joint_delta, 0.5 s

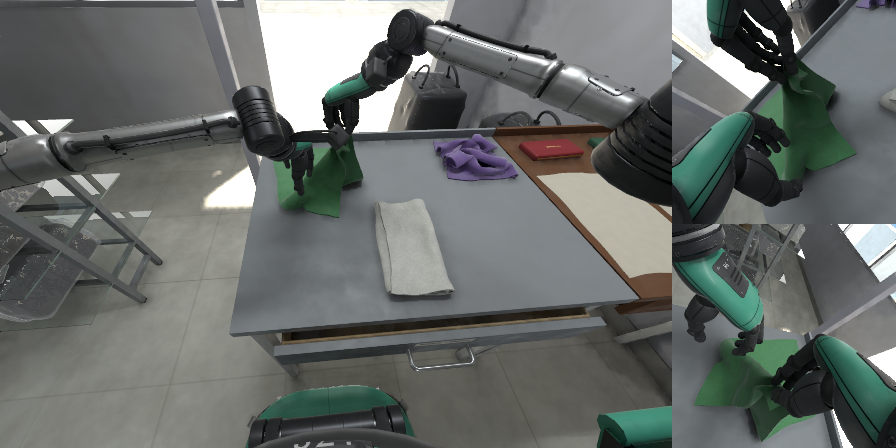R joints 101 32 -88 72 106 -58 -24, 628 -59 975, 0 3 -100, 50 87 3, 1, tips 15 35 125, 22 51 126, 3 52 126, -13 47 122, -27 49 109. L joints 96 34 -91 104 52 -68 65, 558 25 917, 3 -1 -100, -97 22 -4, 44, tips 15 -17 125, 21 -76 125, 4 -76 125, -13 -77 121, -27 -78 109. Torso joints 220. Base. Head -5 42. Camera 148 -7 1264, 63 -6 -78, -9 -100 1

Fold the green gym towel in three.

R484477504451504502468499t503524490i498488495m501492496r500500500l500500500 L462355478416417384709501t500500500i500499500m500501500r500501500l500500500 E500501
